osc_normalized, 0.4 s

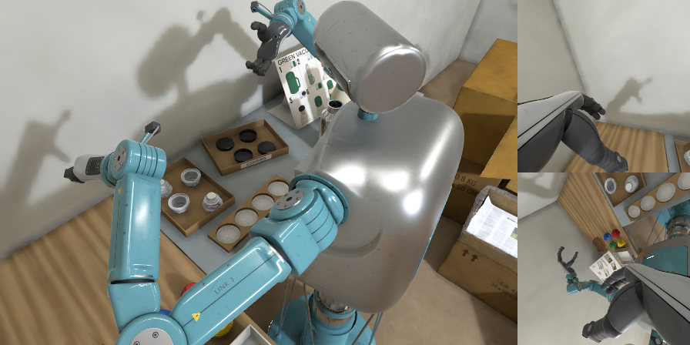R 348 -54 1424, -14 88 46, -18 43 -88, 68, tips 15 5 125, 21 88 126, 4 88 125. L 463 337 1257, 40 -32 -86, -82 -54 -18, 83, tips 15 2 125, 21 -96 125, 4 -96 125. Base. Camera -115 601 1796, 41 -59 -70, -83 -56 -1

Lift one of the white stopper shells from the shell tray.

[-0.019, -0.049, -0.016, 0.048, 0.448, 0.039, -0.41, 0.000, 0.000, 0.000, 0.000, 0.000, 0.000, 0.000, 0.000, 0.000, 0.171, -0.156, -0.290, 0.091, 0.081, -0.097, -0.73, 0.000, 0.000, 0.000, 0.000, 0.000, 0.000, 0.000, 0.000, 0.000, 0.000, 0.000, 0.000]
